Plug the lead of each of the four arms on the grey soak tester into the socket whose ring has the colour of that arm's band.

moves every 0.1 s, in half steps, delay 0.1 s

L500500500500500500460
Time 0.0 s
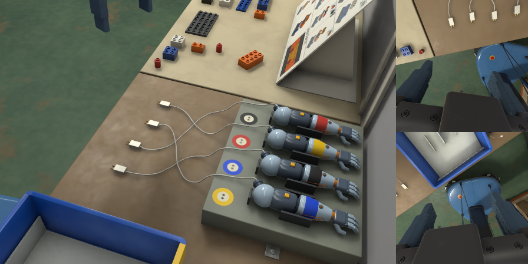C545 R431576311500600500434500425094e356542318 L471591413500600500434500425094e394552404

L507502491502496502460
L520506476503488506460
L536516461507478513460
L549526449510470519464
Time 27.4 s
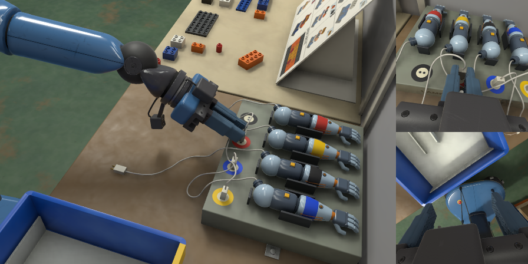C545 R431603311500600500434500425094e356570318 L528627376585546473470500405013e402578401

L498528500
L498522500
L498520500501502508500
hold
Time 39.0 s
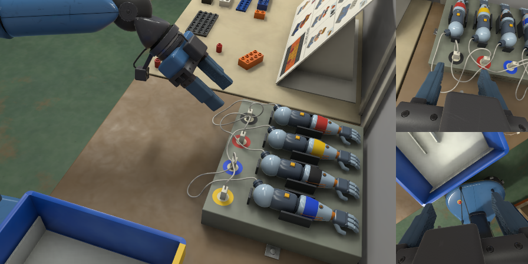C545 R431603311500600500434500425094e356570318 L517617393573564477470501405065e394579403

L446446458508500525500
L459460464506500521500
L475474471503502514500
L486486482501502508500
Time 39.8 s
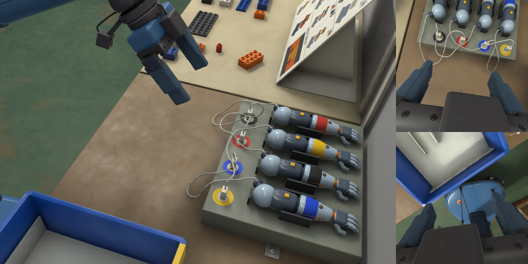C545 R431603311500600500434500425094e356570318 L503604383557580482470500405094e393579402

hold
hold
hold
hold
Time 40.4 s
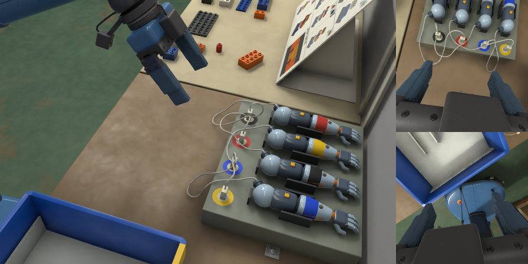C545 R431603311500600500434500425094e356570318 L503604383557580482470500405094e393579402

done
